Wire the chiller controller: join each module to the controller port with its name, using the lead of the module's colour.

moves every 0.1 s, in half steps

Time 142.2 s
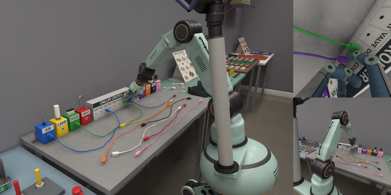C519 R474622576458586529429449548029t500528601i518509646m483509646e546512510

hold
Rm501500500
Rt500500501m501500500
R501500499
R510502493499500499500
R518504490497502494500
R522504488497502494500
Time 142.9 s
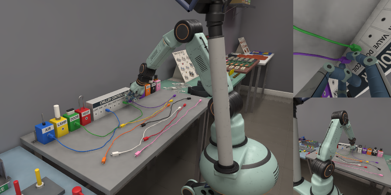C519 R476622574459587528428451549029t500529603i517509647m483510647e547511509

R521506487496500496500
R514504491497500497500
hold
hold
hold
Ri492496500m508495500
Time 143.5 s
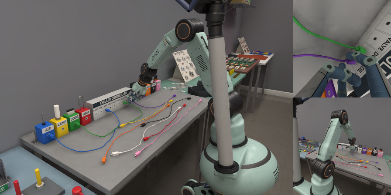C519 R479623572461588527427453550029t500529603i517509647m483510646e548510508

hold
Rm507496500
hold
hold
Ri497498499m502499499
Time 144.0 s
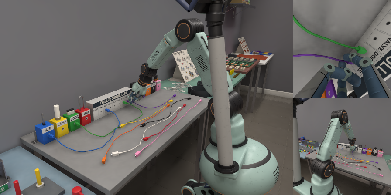C519 R479623573461588527427453550018t500528603i510506647m490505647e548510508

Ri496498499m504499499
Rt500500499i495497498m505498499
Rt500500498i494497497m506498498
hold
Ri493498496m506499497
Ri492499495m506499496
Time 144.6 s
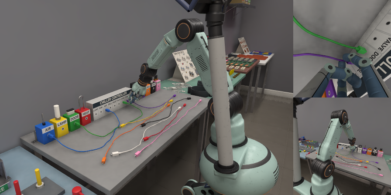C519 R479623573461588527427453550016t500528601i509504647m491504647e548510508

hold
R497500503
R492500506
R489500509
R487498507
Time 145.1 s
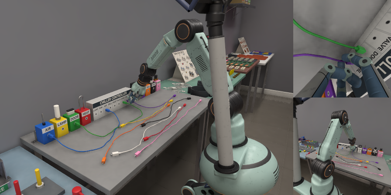C519 R478623573462588526427453550015t500528601i508501645m491502645e547511509

Ri500506503m501505502
R493500504i500510504m501509503
Ri498513504m503512503
Ri498516504m505513502
Ri494512502m507510501
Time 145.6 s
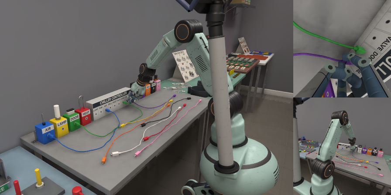C519 R477623574462589526427454550017t500528601i509503647m490505648e547511509

Rt500500501i485499491m516496491
Ri484498490
Rt500500502m514496491
Ri489503495m510500495
Ri490505496m509502496
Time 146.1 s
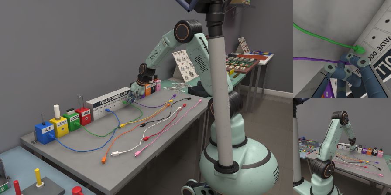C519 R477623574462589526427453550013t500528603i507500645m492502646e547511510

Rt500500499i490505497m509502497
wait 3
R494498503
R492498503
R486498506
R482498510
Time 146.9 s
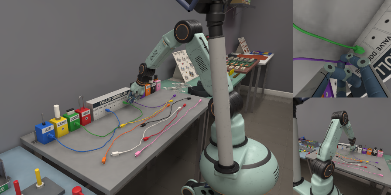C519 R476623574462589526427454550013t500529602i506500645m492502646e546512510

R481500512
R481500512t500500501i491507498
R482500510t500500499i492510499
Ri490510498
hold
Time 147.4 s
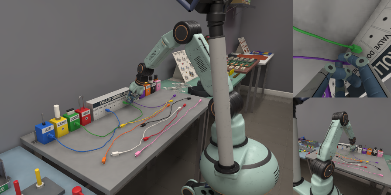C519 R475623575462589526427454550015t500528601i506494643m492496644e545513511

hold
R494502503
R503500497
R508500494
R510500493t500500502
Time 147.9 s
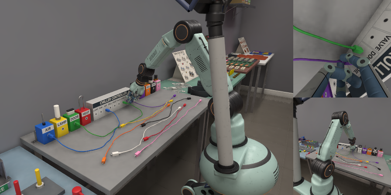C519 R476623574462588527427453550013t500528601i506500645m492501646e546512510

R508500494i488504496
Ri486499492m510499495
Rt500500499i485496491m511497495
Rt500500498i485496490
Ri507504500m493504500
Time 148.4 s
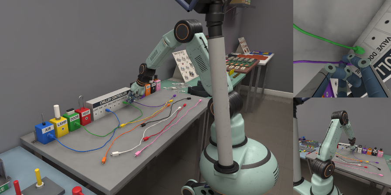C519 R477623573461588527427453550014t500528601i506504646m492505647e547511509

R501498499i508505499m492505499
hold
Rt500500501i509505500m492505499
Rt500500502i506503501m495503501
Ri503502502m498501501
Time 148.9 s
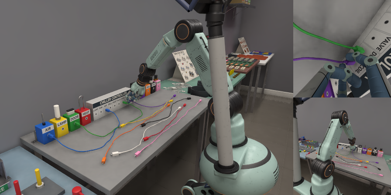C519 R477623573461588527427453550029t500529601i516510645m483511645e547511509

Ri500500501m501499501
hold
Ri499499500
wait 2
R504482498500502500500
R511464497500504500500
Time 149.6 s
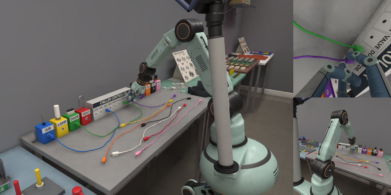C519 R477621573462588527428453550028t500528603i516509646m484510646e548510508

R533454506499516499500
R553454520499528499500
R566468535499534499500
R572486543499536499500
R575498549499538499500
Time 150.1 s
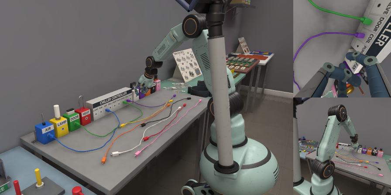C519 R494612581471589535444454569028t500529602i516509646m484510646e555505504

R574502550499538499500
R572502549499538499500
R571502550500538497500
R571502550500536497500
R571502550499536499500
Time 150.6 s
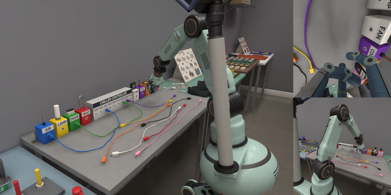C519 R513613595485590542470456585028t500529602i516509646m484510646e558505507

R574504550500538500500
R574504550500538500500
R572502552499538499500
R571502553499538499500
R572504552499536499500
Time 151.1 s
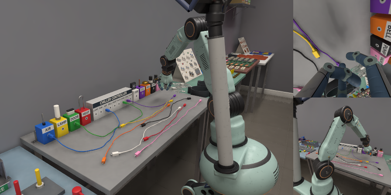C519 R534614609500590543502457590028t500528603i516509646m484510646e559508514

R571506550499536499500
R571510550500536500500
R568512548500534500500
R553512537500526500500
R538510527500518497500
